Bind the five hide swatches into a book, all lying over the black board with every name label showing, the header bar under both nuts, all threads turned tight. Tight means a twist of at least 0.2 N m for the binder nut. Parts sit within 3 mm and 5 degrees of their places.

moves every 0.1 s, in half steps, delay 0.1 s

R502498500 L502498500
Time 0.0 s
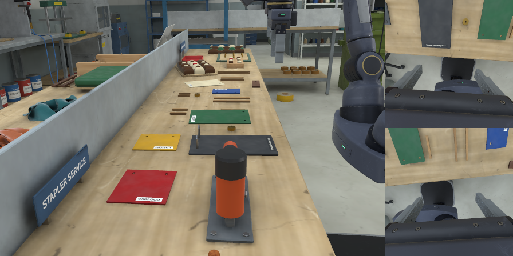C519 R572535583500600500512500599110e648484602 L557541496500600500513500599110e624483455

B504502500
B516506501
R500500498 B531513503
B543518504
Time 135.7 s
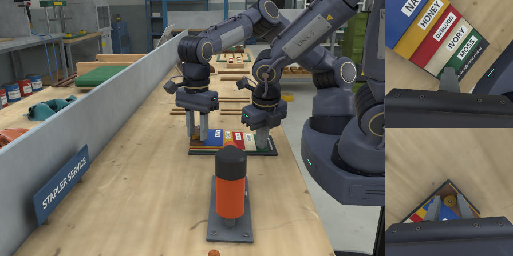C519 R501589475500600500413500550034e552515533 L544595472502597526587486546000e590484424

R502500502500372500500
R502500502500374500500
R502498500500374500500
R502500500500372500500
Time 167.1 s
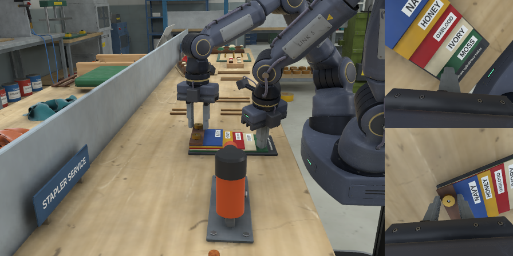C519 R503589495500600500599500483035e567500528 L544595472501596526588486546000e590484424

R502498500500374500500
R502500502500376500500
R502500502500374500500
R502500502500376500500
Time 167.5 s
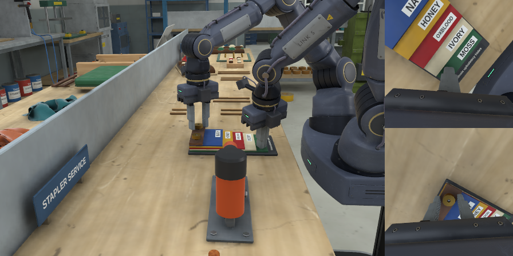C519 R503589495500600500576500565035e564501534 L544595472501596526588486546000e590484424

R502498500500372500500
R502498500500374500500
R500498502500374500500e478516534
R502500502500374500500
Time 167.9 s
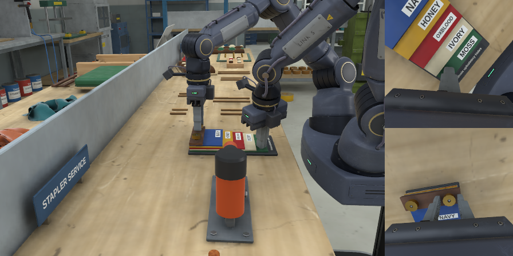C519 R503589495500600500496500600035e561503541 L544595472501596526588486546000e590484424

R502500502500374500500
R502500500500374500500
R500500500500378500500
R502500500500376500500
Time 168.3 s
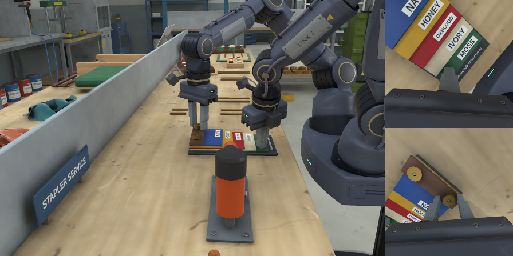C519 R503589495500600500420500560035e558506546 L544595472501596526588486546000e590485424

R502498500500374500500
R502498502500376500500
R500500502500374500500
R500500500500372500500
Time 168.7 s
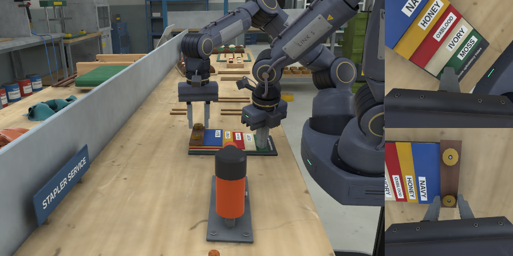C519 R503589495500600500403500476035e555510551 L544595472501596526588486546000e590484424

R502500500500372500500
R502498500500376500500e482524520
R502500500500376500478
R500500500500378500500
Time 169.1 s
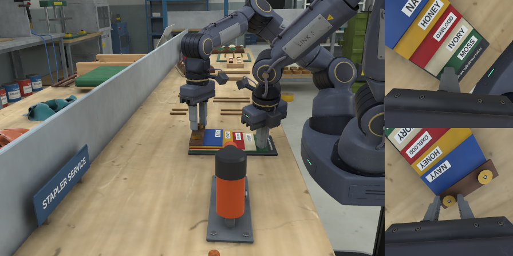C519 R503589495501600500458500409035e551515555 L544595472501596526588486546000e590484424

R500500500500394502500
R502498500500474502500
R502500500500560500500
R502498500500610500500
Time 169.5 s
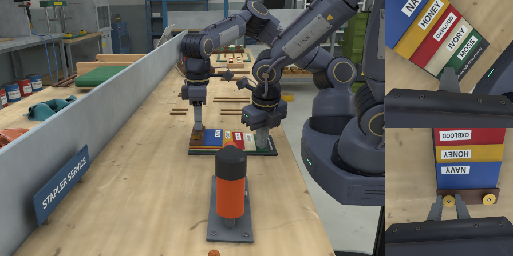C519 R503589495500600500480500402025e551515555 L544595472501596526588486546000e590484424

R502498500500624500500e512484486
R502498500500626500500
R502498500500624500500
R502498500500626500500
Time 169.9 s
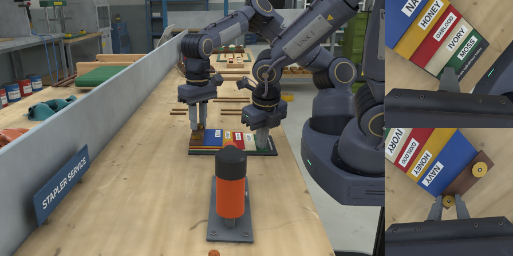C519 R503589495500600500412500453025e553511552 L544595472501596526588486546000e590485424

R502498500500626500500
R502498500500628500500
R502498500500626500500
R502498500500626500500
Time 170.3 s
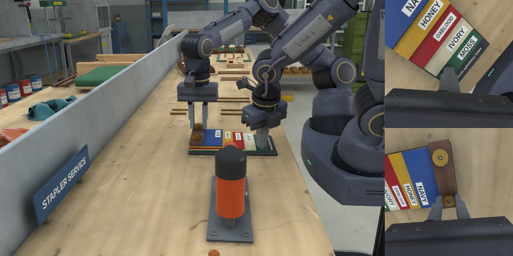C519 R503589495500600500408500538025e557507547 L544595472501596526588486546000e590485424

R502498500500628500500
R502498500500626500500
R502498500500626500500e514488478
R502498500500628500500
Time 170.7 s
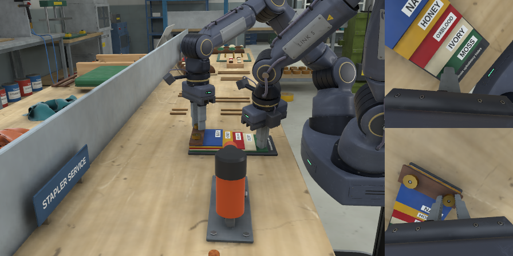C519 R503589495500600500472500596025e560504542 L544595472501596526587486546000e590485424

R502498500500626500500
R502498500500626500500
R502498500500626500500
R502498500500628500500
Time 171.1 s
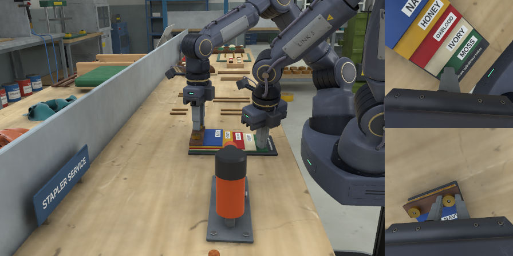C519 R503589495500600500557500582025e563502536 L544595472502596526587486546000e590485424

R502498500500626500500
R502498500500626500500
R502498500500626500500
R502498500500626500500
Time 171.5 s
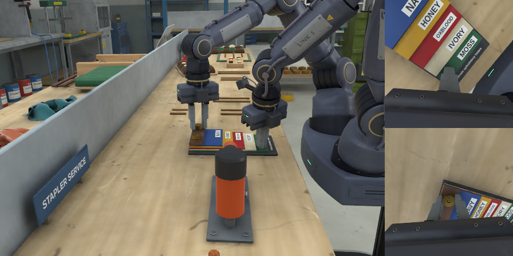C519 R503589495500600499600500507025e567500529 L544595472502596526587486546000e590485424

R502498500500624500510e514498470
R502498500500624500509
R502498500500620500500
R502498500500576500500
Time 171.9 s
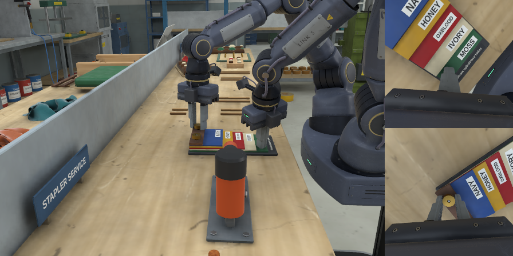C519 R503589495500600500569500428035e570500523 L544595472501596526588486546000e590484424

hold
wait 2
R502500502500500500500
hold
hold
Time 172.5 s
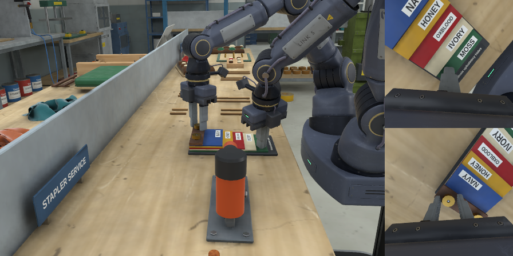C519 R503590495500600500559500419034e570500522 L544595472501596526588486546000e590484424

hold
R502498500500450500500
R502498500500400500500
R500498502500376500500
R502498502500374500500
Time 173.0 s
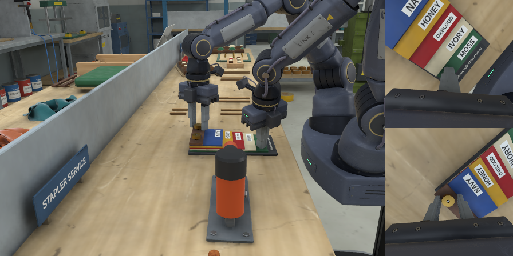C519 R503589495500600500588500452034e568500526 L544595472501596526588486546000e590484424

R502498500500372500500
R502498500500374500500
R502500502500376500500
R502500502500374500500
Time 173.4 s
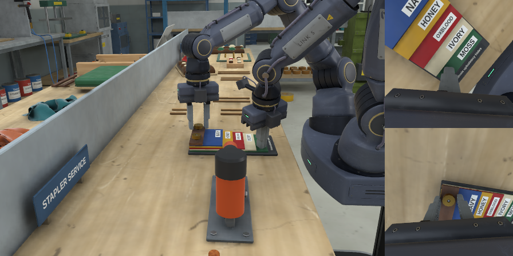C519 R503589495500600500592500538034e565501533 L544595472501596526588486546000e590484424

R502500502500376500500e480510536
R502498500500376500500
R502498502500372500500
R502498500500374500500
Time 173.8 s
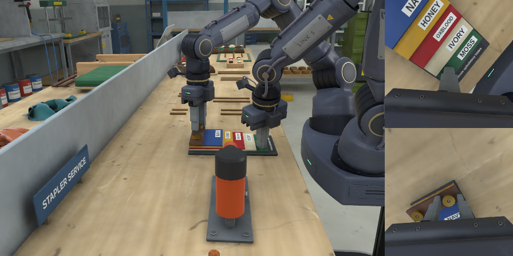C519 R503589495500600500529500596034e561503540 L544595472502596526587486546000e590484424

R502500500500374500500
R502500500500374500500
R502500502500372500500
R502500502500376500500
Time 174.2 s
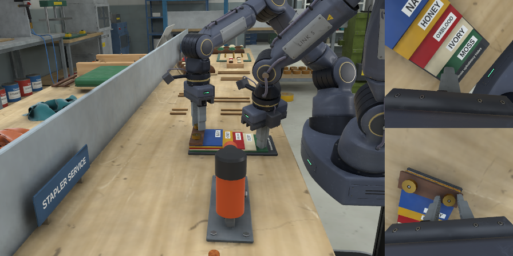C519 R503589495500600500443500582034e558506545 L544595472501596526587486546000e590484424

R502500500500376500500
R500498500500372500500
R500498500500374500500
R500498502500376500500e480524524
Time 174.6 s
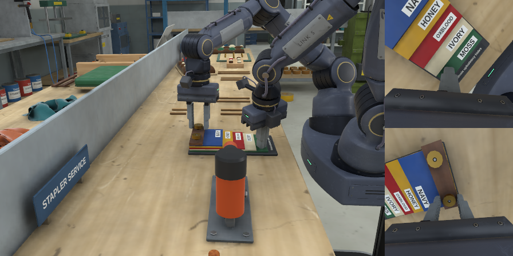C519 R503589495500600500400500508034e555509549 L544595472501596526587486546000e590484424

R502500500500372500500
R502500500500374500500
R502500500500374500500
R500500500500376500479
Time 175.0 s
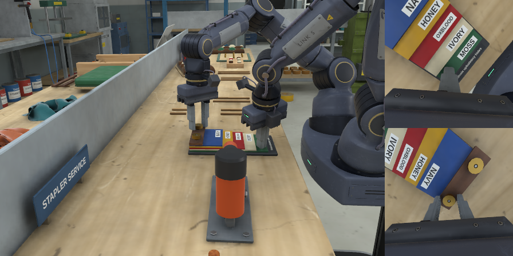C519 R503589495500600500431500428034e552514554 L544595472501596526587486546000e590484424

R500498500500376500500
R502498500500396502500
R502500500500466500500
R502500500500544500500e502498498
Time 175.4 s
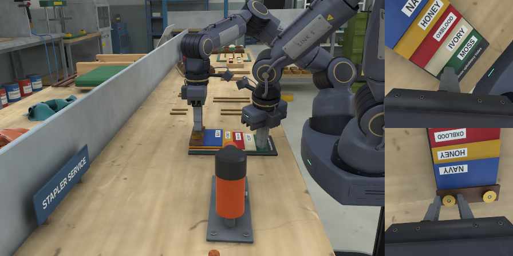C519 R503589495500600500501500400025e550516556 L544595472501596526587486546000e590484424

R502500500500598500500
R502500502500616500500
R502500502500624500500
R502500502500624502500
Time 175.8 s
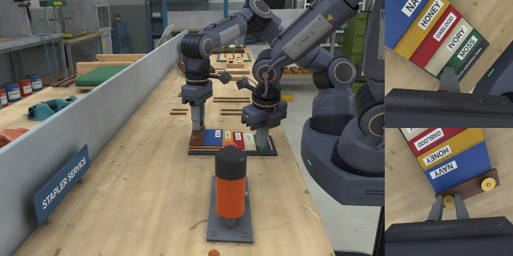C519 R503589495500600500439500421023e552513553 L544595472501596526588486546000e590485424

R502500502500628502500
R502500502500626500500
R502500502500626500500
R502500502500628500500e514484482
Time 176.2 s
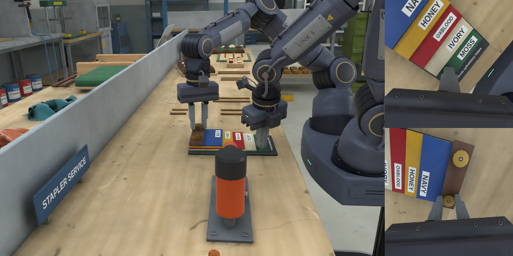C519 R503589495500600500400500498023e556509549 L544595472501596526588486546000e590485424

R502500502500626500500
R502500502500624500500
R502500500500624500500
R502500500500626500500
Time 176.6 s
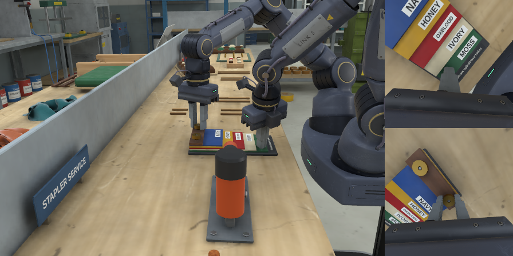C519 R503589495500600500436500576023e559505544 L544595472501596526588486546000e590484424

R502500500500626500500
R502500500500624500500
R502500500500624500500
R502500500500628500500
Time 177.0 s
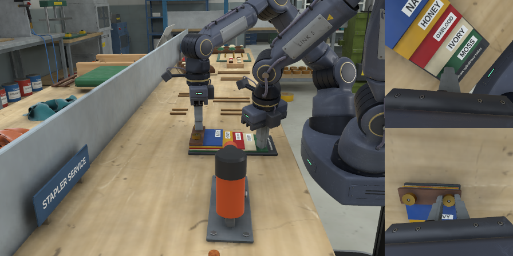C519 R503589495500600500519500598023e562502538 L544595472501596526588486546000e590484424

R502500500500626500500
R502500500500626500500e514494474
R502500500500626500500
R502500500500626500500
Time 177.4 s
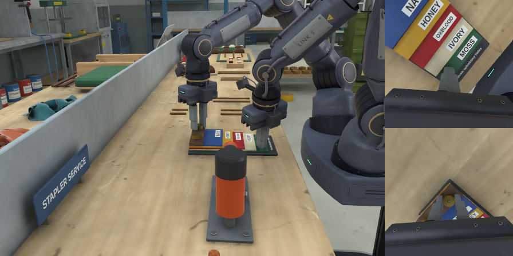C519 R503589495500600500588500548024e565501532 L544595472501596526588486546000e590484424

R502500500500628500500
R502500500500620500500
R502500502500580500500
hold
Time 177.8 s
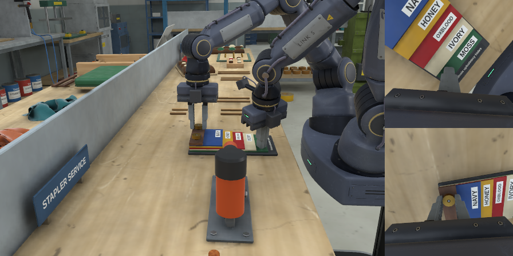C519 R503590495500600500594500466025e568500526 L544595472502596526588486546000e590484424

R502498502500508500500
hold
hold
R502498500500502500518
hold
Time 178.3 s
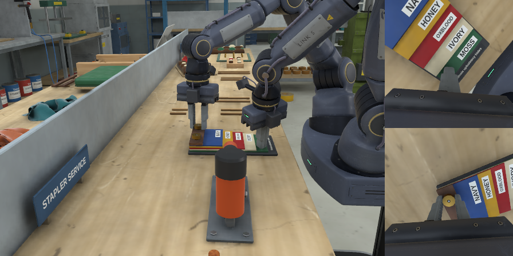C519 R503590495500600500592500460025e568500526 L544595472502596526588486546000e590484424

hold
hold
R502494502 L504506502
R502472502 L504486502
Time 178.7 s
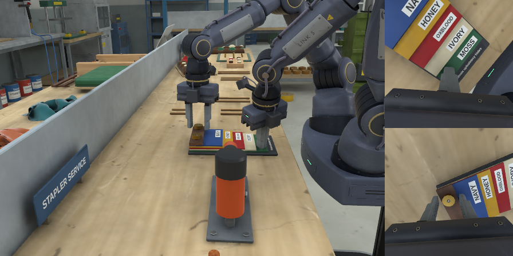C519 R503589495500600500592500460043e568500526 L544595472502596526588486546000e590484424

R502442502 L504458502
R504404502 L502420502
R508384506 L502398500
R520384528 L502390498498500500500
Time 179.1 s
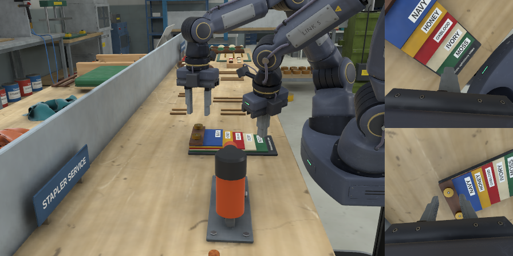C519 R503572495500600500592500460043e573496528 L545581472502596526587486546000e600484421

R535398550500500500540 L502392492496500500540
R543432561500500500540 L500402472488500500540
R545462563500500500540 L497412448478500500540
R539484555500500500540 L495438430472498500540
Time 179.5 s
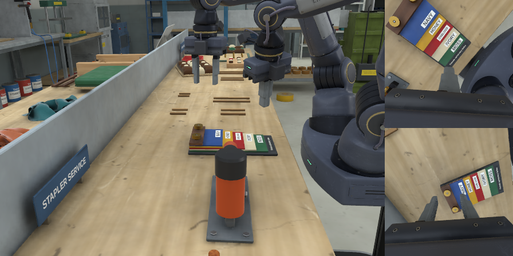C519 R511557506500600500592500460061e583488538 L544561466501598518588490547010e610484418

R529492540500500500540 L495468428472498500540
R514498520500500500535 L495488440476498500540
L497494456482498500540
R502500502 L500496476490500500540
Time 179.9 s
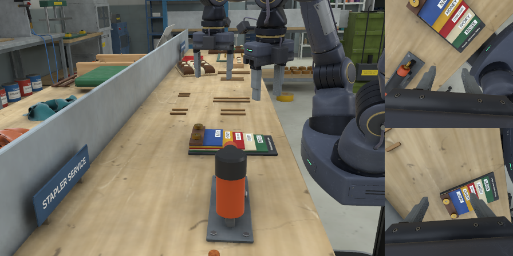C519 R515556511500600499592500460101e587486542 L543556454500600502587499550068e611484418

L502498492496500500540
L502500500498500500528
hold
hold
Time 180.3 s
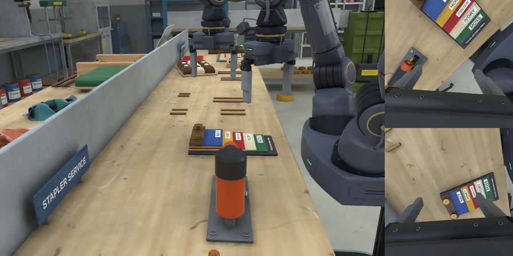C519 R515556511500600500592500460110e587486542 L542556453500600500587500550110e611484418

hold
hold
hold
hold
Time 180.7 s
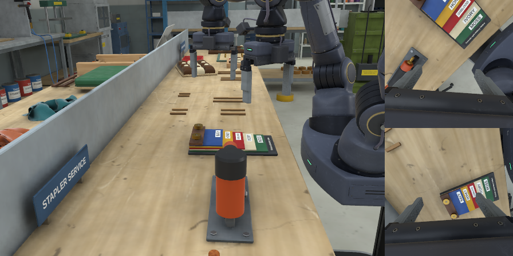C519 R515556511500600500592500460110e587486542 L542556453500600500587500550110e611484418

hold
hold
hold
hold
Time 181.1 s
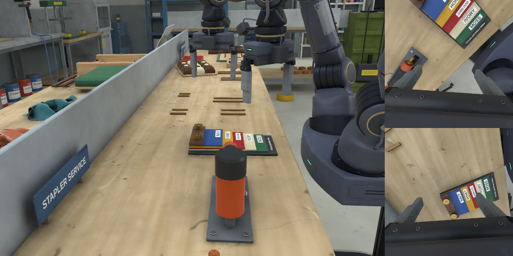C519 R515556511500600500592500460110e587486542 L542556453500600500587500550110e611484418

done
